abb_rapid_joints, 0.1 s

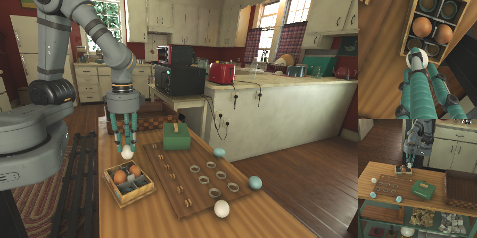R joints -60 93 8 132 -12 47 -29, 351 -3 116, 0 0 -100, -28 -96 0, 34. Torso joints 655. Base. Camera 277 -580 434, 40 85 -35, 91 -42 4
MoveAbsJ [-59.9,93.0,8.1,131.6,-12.3,46.8,-28.9], vmax, fine, tool0;
g_MoveTo 33.9;
Set_torso [654.7];
Set_base [0.0,0.0,0.0];

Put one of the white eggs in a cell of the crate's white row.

MoveAbsJ [-59.6,92.9,8.2,131.4,-12.3,47.4,-29.4], vmax, fine, tool0;
g_MoveTo 32.0;
